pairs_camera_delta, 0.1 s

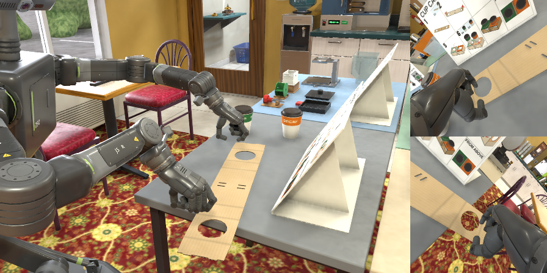R -30 183 871, 4 92 40, 96 8 -28, 19, tips 17 23 106, 17 71 107, 6 43 74, -10 40 66, -22 39 59. L 92 18 1239, 4 92 39, -96 -8 28, 19, tips 17 -23 106, 17 -71 107, 6 -43 74, -10 -40 66, -21 -39 60. Base. Camera 566, -4 -92 -40

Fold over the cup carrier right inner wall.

R: position x=+5 y=+26 z=+21 rotation rx=+0.0 ry=-0.1 rz=+0.1 grip=+1 thumb thumb_x=+0 thumb_y=+0 thumb_z=+0 index index_x=+0 index_y=+0 index_z=+0 middle middle_x=+0 middle_y=+0 middle_z=+0 ring ring_x=+0 ring_y=+0 ring_z=+0 little little_x=+0 little_y=+0 little_z=+0 | L: position x=+7 y=+28 z=+20 grip=+1 thumb thumb_x=+0 thumb_y=+0 thumb_z=+0 index index_x=+0 index_y=+0 index_z=+0 middle middle_x=+0 middle_y=+0 middle_z=+0 ring ring_x=+0 ring_y=+1 ring_z=+0 little little_x=+0 little_y=+0 little_z=+0 | base forward=+0 left=+0 turn_left=+0.0
